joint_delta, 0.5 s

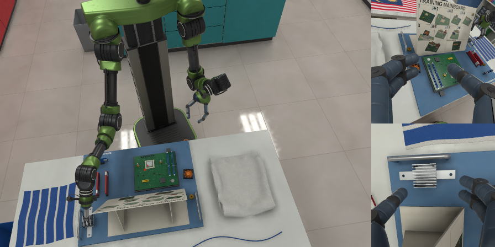R joints 30 34 74 1 -62 155, 655 -589 881, 1 -29 -96, -98 19 -7, 77, tips 0 -48 146, 12 46 147, -12 46 147. L joints 7 3 135 84 -100 76, 491 62 1080, 62 -64 -45, -61 -75 23, 42, tips 0 30 145, 12 -29 147, -12 -29 147. Torso joints 568. Base. Camera 1243 -263 2247, -53 19 -83, 38 92 -3

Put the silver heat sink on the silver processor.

R507598281496576524501t500499500i500501500m500501500 L500500501501500500501t500501500i500500500m500500500
